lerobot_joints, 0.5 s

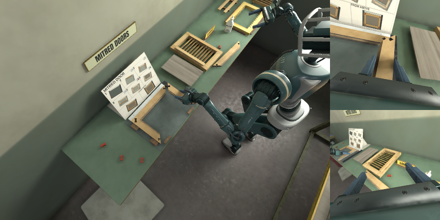R joints 34 51 -12 117 -90 62 -22, 495 -184 262, 53 76 -38, 83 -54 8, 110. L joints -18 31 36 120 -141 63 1, 414 506 57, 78 18 -60, 23 -97 0, 48. Torso joints 277. Base. Camera -43 976 1131, 35 -27 -90, -59 -80 1
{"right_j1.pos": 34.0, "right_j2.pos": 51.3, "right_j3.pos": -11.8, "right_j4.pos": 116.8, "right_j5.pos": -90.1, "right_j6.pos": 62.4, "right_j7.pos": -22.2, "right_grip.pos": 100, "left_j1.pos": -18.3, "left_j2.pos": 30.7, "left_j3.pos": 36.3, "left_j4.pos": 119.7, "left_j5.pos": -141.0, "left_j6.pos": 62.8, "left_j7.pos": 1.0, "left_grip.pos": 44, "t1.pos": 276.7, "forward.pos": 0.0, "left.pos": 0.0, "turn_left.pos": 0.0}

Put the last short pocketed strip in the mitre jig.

{"right_j1.pos": 33.9, "right_j2.pos": 51.3, "right_j3.pos": -11.7, "right_j4.pos": 116.8, "right_j5.pos": -90.1, "right_j6.pos": 62.4, "right_j7.pos": -22.2, "right_grip.pos": 100, "left_j1.pos": -17.5, "left_j2.pos": 29.5, "left_j3.pos": 35.6, "left_j4.pos": 118.2, "left_j5.pos": -144.1, "left_j6.pos": 61.4, "left_j7.pos": 2.0, "left_grip.pos": 35, "t1.pos": 276.7, "forward.pos": -0.1, "left.pos": 0.1, "turn_left.pos": 0.0}
